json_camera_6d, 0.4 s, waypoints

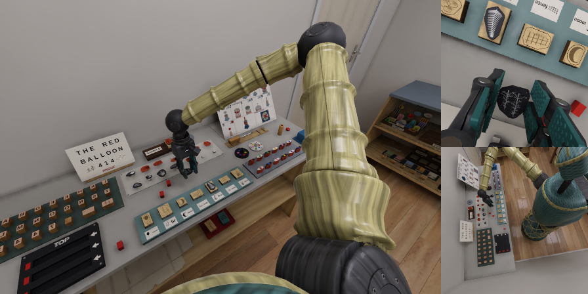R -137 98 810, 7 82 57, -80 39 -46, 37. Base. Head -40 40. Camera 683, 0 -76 -65
{"arm": {"position": [-0.137, 0.098, 0.810], "rotation": [0.598, 0.421, -0.682, -0.799, 0.385, -0.462], "gripper": 0.037}, "base": [0.000, 0.000, 0.000], "head": [-0.696, 0.701]}

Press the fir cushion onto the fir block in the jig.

{"arm": {"position": [-0.187, 0.182, 0.739], "rotation": [0.568, 0.502, -0.652, -0.823, 0.366, -0.434], "gripper": 0.031}, "base": [0.000, 0.000, 0.000], "head": [-0.696, 0.701]}
